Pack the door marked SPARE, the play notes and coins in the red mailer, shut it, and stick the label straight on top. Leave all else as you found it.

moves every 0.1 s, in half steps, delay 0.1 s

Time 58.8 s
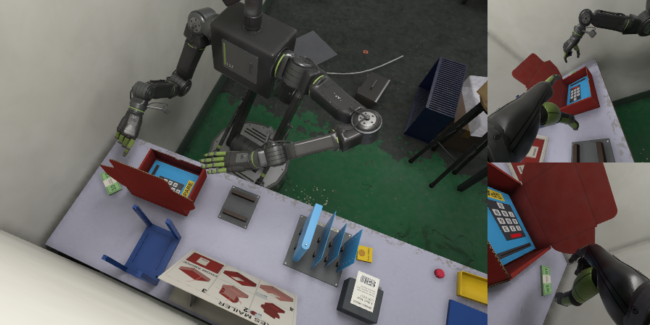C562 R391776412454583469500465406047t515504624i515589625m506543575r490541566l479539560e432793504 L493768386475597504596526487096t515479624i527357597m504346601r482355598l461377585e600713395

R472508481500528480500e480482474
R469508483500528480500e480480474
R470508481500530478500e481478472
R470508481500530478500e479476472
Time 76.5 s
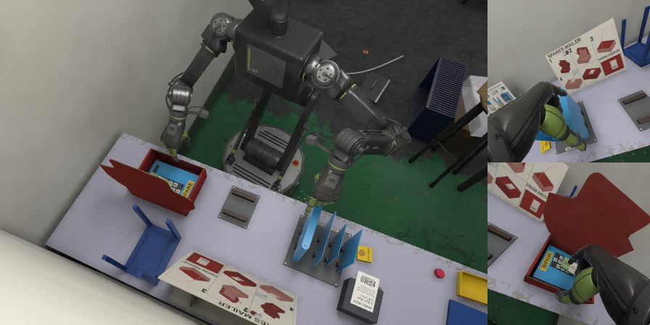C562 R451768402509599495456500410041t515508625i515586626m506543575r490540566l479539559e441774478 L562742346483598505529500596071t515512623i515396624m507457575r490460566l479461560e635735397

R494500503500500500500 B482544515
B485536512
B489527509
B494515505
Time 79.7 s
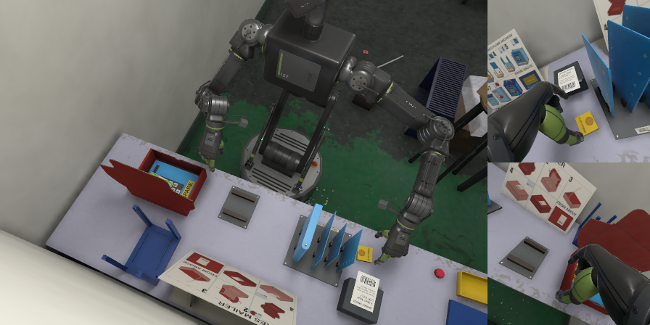C562 R481768393509599496461500408041t515508625i515586626m506543575r490540566l479539559e467774469 L622788317483599504524500597054t515500624i515406625m507457575r490460566l479461560e671738406

hold
L498520504
L495546508
L495566510
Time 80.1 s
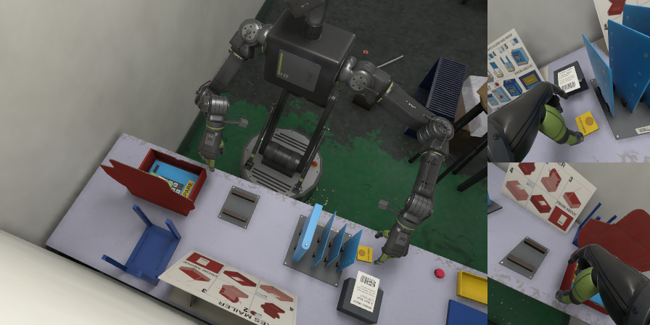C562 R481768393509599496461500408041t515508625i515586626m506543575r490540566l479539559e467774469 L622790317483598504524500597054t515500624i515406625m507457575r490460566l479461560e671739406

L497570508
L495558506
L495540506
L498528504
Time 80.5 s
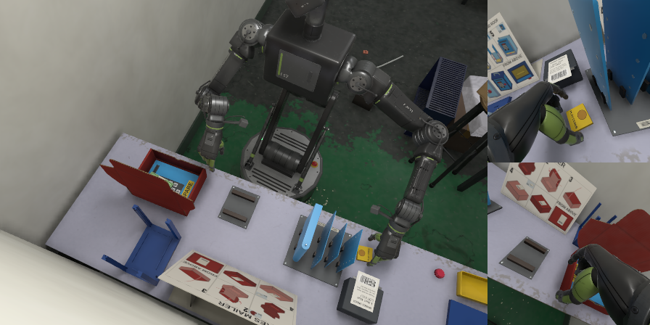C562 R481768393509599496461500408041t515508625i515586626m506543575r490540566l479539559e467774469 L621804318483598504524500597054t515500624i515406625m507457575r490460566l479461560e669745407

L498524504e494508497
L498522504
L498520502
L498512502
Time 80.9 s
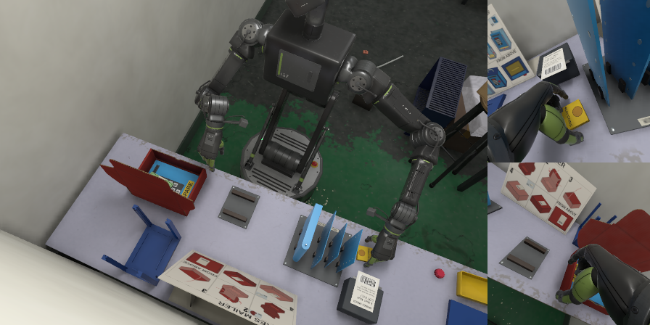C562 R481768393509599496461500408041t515508625i515586626m506543575r490540566l479539559e467774469 L620811319483598504524500597054t515500624i515406625m507457575r490460566l479461560e668747407

hold
hold
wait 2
L500500502
L500502502
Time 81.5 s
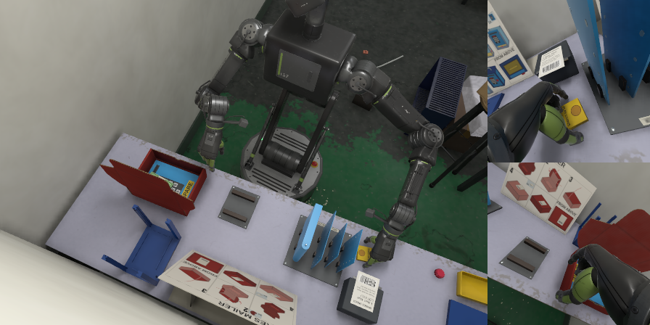C562 R481768393509599496461500408041t515508625i515586626m506543575r490540566l479539559e467774469 L620813319483598504524500597054t515500624i515406625m507457575r490460566l479461560e668748407

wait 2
L500498504
hold
L500498502
L500500502
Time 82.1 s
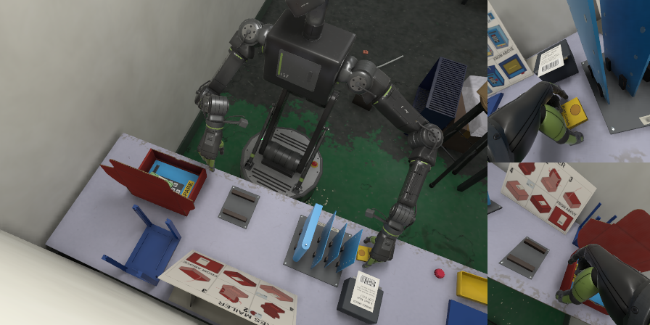C562 R481768393509599496461500408041t515508625i515586626m506543575r490540566l479539559e467774469 L620813319483598504524500597054t515500624i515406625m507457575r490460566l479461560e668749407

L498502502
L500502502
L500502504
R500498502
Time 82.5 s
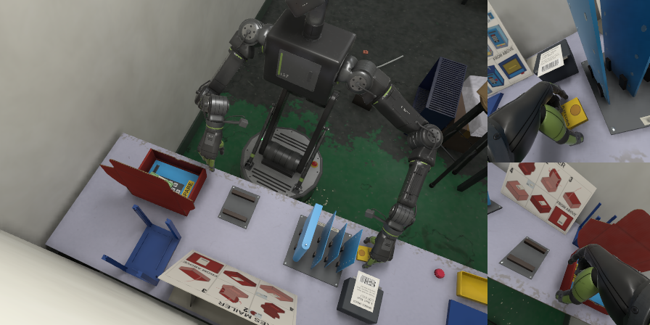C562 R481768393509599496461500408041t515508625i515586626m506543575r490540566l479539559e467774469 L620814318483598504524500597054t515500624i515406625m507457575r490460566l479461560e667749406

hold
Lt500493500i500506500
R498496500498492504500 L500500504
R498492498495484508500 Li500506500
R496488496493476509500 Lt500493500i500506500
R494486495493470513500 Lt500493500i500506500
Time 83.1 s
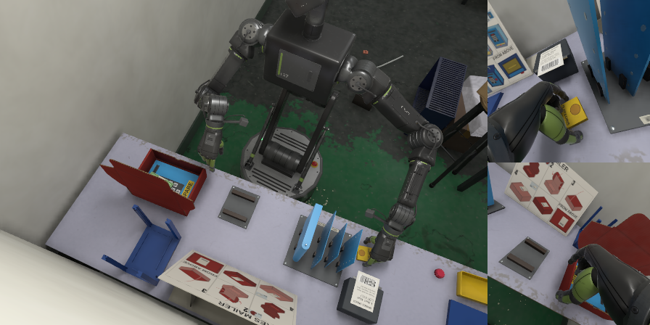C562 R481767392507600495466498406041t515508625i515586626m506543575r490540566l479539559e466774469 L620814319483598504524500597048t515497624i515412625m507457575r490460566l479461560e667749406

R495486493493468515500 Li500505500
R497488494493468513500 Lt500493501i500505500
R495488493491466513500 Lt500494501i500505500
R495486493491466515500 Li500505500
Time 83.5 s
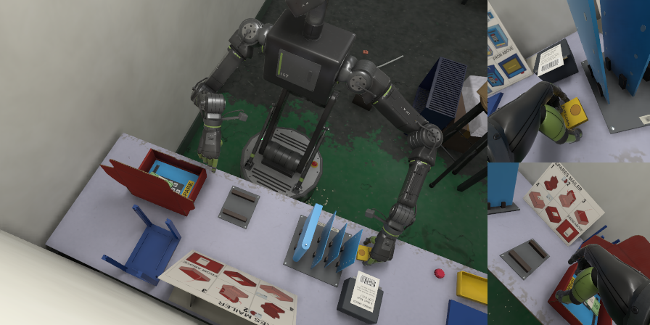C562 R480765390497600490490490401041t515508625i515586626m506543575r490540566l479539559e463772471 L620814319483598504524500597041t515494624i515419625m507457575r490460566l479461560e667749406

R495486493491468515500 Li500505500
R494488495491468513500 Li500505500
R494488495493466513500 Lt499500500i500500501
R494486495493466513500 L498500502t500495500i501504500m500500499l500499499
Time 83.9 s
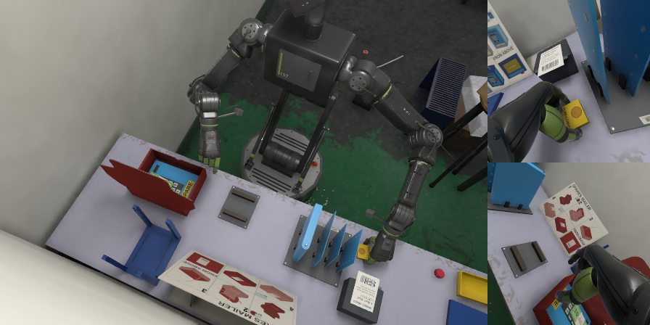C562 R478762388489598482517484403041t515508625i515586626m506543575r490540566l479539559e460770473 L620814319483598504524500597037t516492625i515425625m507457575r490460566l479461560e667749406

R495486493491468513500 L498492502t500489499i501510498m500500497r500500497l501500497
R493486493491468515500 L500478502t500484499i501514497l501500497
R492486495491468515500 L502464502i501513497m500500497r500500497l501499497
R494488497491466513500 L502452504t501484499i502516497m500500497r500500497l501499497
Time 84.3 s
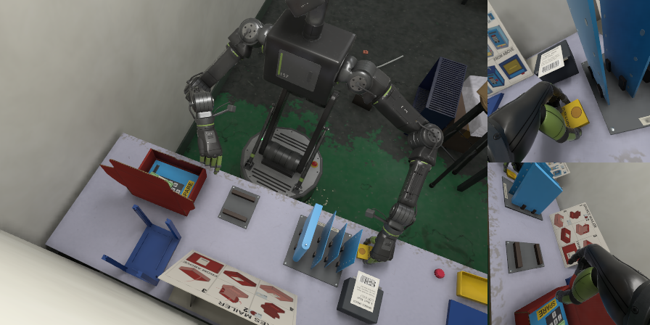C562 R477759386484595473543482411041t515508625i515586626m506543575r490540566l479539559e457767474 L620812318483598504524500597035t515491624i515426625m507457572r490460564l479461558e668748406

R494488497493466513500 L504440504m500500497r500500497
R492486495493468515500 L504428502496502498500i502515497m500500497r500500497l500500498
R492486495491468515500 L504416504491504493500
R492488495491466513500 L499404508487506491500m500500497r500499497l500500498
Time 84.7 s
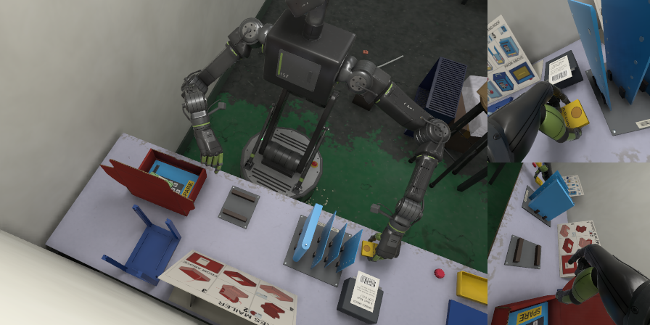C562 R475757384481591463565483426041t515508625i515586626m506543575r490540566l479539559e454764475 L621800319484599503524501597035t515491625i515427625m507457568r490460560l479460554e671741407

R492486495491466513500 L495396514489508491500
R492486495493468515500 L491392515492508495500m500500497l500499498
R492488495493468515500 L484392517500508502500
R493488493491466515500 L476396518505510507500m500499498r500499499
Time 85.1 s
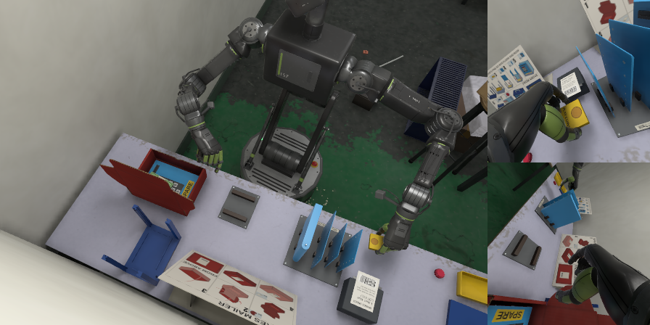C562 R474754382482586452583488446041t515508625i515586626m506543575r490540566l479539559e453761474 L621779320489599495530508595035t515491625i515427625m507457565r490459557l479460552e675729409

R493488493491466513500 L468400519511512511500
R492488495493468513500 L462404523515512513500
R490488495493468515500 L453408526519514516500m500499499r499499499l500499499
R491486493491468515500 L445418529521516516500
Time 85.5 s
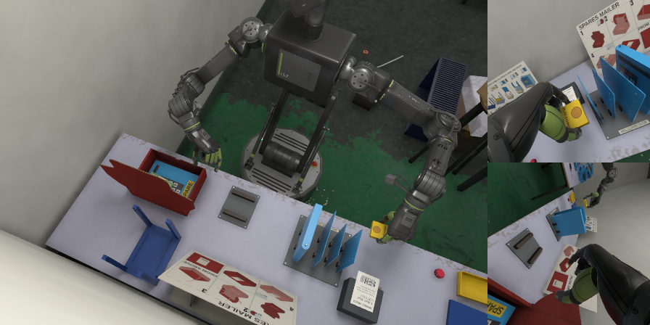C562 R473752380486581443595495470041t515508625i515586626m506543575r490540566l479539559e452757471 L614757324482598503536503593035t515491625i515427625m507456563r490458557l478459551e671732405

R492486495493468513500 L435430534519516516500
R492488495493470513500 L428444537517516514500
R494490497493476511500 L420462541515516511500
R496492500495484508500 L412478544513518509500
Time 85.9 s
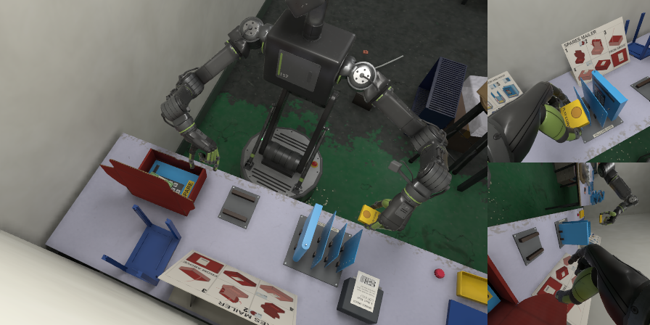C562 R471749378492576435600505493041t515508625i515586626m506543575r490540566l479539559e452753468 L600742330473594520546495588036t515491625i515427625m507455562r490458556l478458551e660736395

L409496546509518507500
R498498502500498500500 L411510546504518504500
R500498504 L413526546498516500500
L416540544494514497500
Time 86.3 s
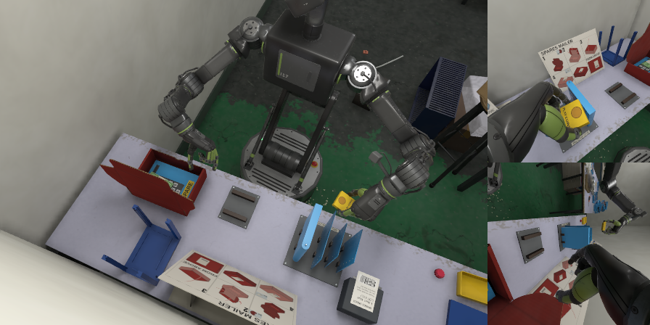C562 R471748377494574433600509501041t515508625i515586626m506543575r490540566l479539559e452751467 L581740340471591530558492581036t515491625i515427625m507455562r490458556l478458551e651740389

L417550545490514495500
L420556543488514495500
L422558543488514495500
L421558545487514493500
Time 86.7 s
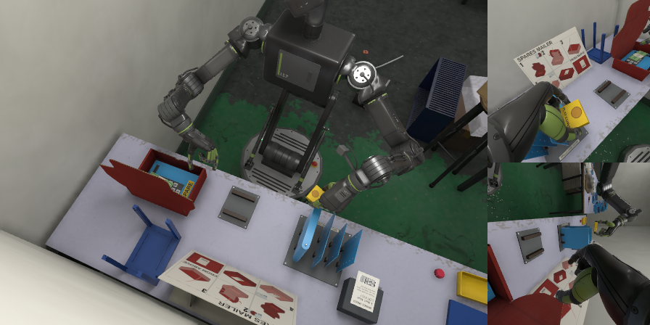C562 R471748377494574433600508501041t515508625i515586626m506543575r490540566l479539559e452751467 L563751350477594527567495574036t515491625i515427625m507455562r490458556l478458551e644746387

L419558545487514493500
L420556543486514495500
L424556543488514495500
L430552540489512493500
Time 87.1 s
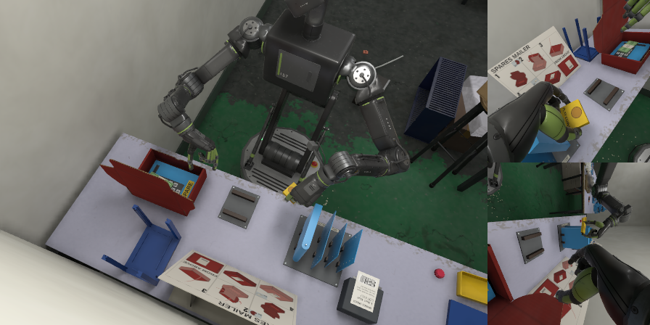C562 R471748377494574433600508501041t515508625i515586626m506543575r490540566l479539559e452751467 L545764359484597519574498567036t515491625i515427625m507455562r490458556l478458551e635754385

L445540531490510495500t502483498i501514497r500499500
L462526523494508497500
L483512512
hold
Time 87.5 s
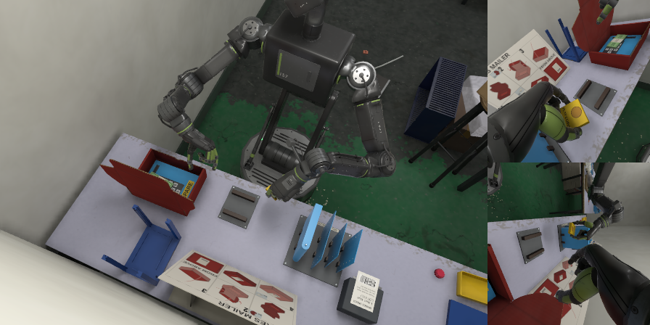C562 R471748377494574433600508501041t515508625i515586626m506543575r490540566l479539559e452751467 L533774365490598514579499561035t516490624i515426625m507455562r490457556l478458551e626759385

hold
hold
hold
L502498500498500500500
